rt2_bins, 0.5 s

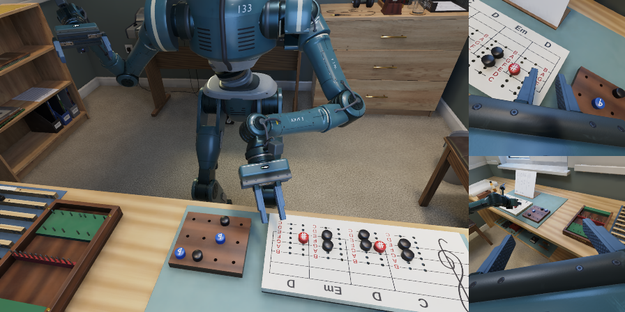R 294 -360 1099, 75 59 -31, 64 -76 10, 110. L 600 175 850, 76 27 -59, 33 -94 0, 30. Base. Camera 1001 184 1349, -76 -16 -63, -16 99 -6

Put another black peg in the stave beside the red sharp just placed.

0 128 128 128 128 128 128 0 121 73 128 127 129 197 186 128 128 128
